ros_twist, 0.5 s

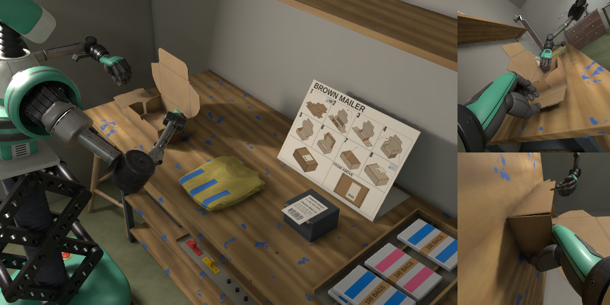R 542 -104 22, 64 11 -76, -8 99 8, 4, tips 16 34 124, 21 53 126, 5 53 125, -13 53 123, -28 54 110. L 498 279 84, 11 -55 -83, -19 81 -56, 11, tips 15 -33 124, 21 -59 125, 4 -59 125, -12 -61 121, -28 -61 110. Base. Camera -304 -1476 1060, 50 65 -58, 79 -61 0

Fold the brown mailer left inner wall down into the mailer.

right_twist: {linear: {x: 0.000, y: 0.000, z: 0.000}, angular: {x: 0.00, y: 0.00, z: 0.00}}
right_gripper: {position: 0.000}
right_thumb: {thumb_x: 0.000, thumb_y: 0.000, thumb_z: 0.000}
right_index: {index_x: 0.000, index_y: 0.000, index_z: 0.000}
right_middle: {middle_x: 0.000, middle_y: 0.000, middle_z: 0.000}
right_ring: {ring_x: 0.000, ring_y: 0.000, ring_z: 0.000}
right_little: {little_x: 0.000, little_y: 0.000, little_z: 0.000}
left_twist: {linear: {x: 0.001, y: -0.022, z: -0.109}, angular: {x: -0.19, y: -0.04, z: 0.00}}
left_gripper: {position: 0.017}
left_thumb: {thumb_x: 0.000, thumb_y: 0.012, thumb_z: 0.002}
left_index: {index_x: 0.000, index_y: -0.016, index_z: 0.001}
left_middle: {middle_x: 0.000, middle_y: -0.017, middle_z: 0.000}
left_ring: {ring_x: 0.000, ring_y: -0.014, ring_z: 0.000}
left_little: {little_x: 0.001, little_y: -0.010, little_z: -0.002}
cmd_vel: {linear: {x: 0.000, y: 0.000}, angular: {z: 0.000}}
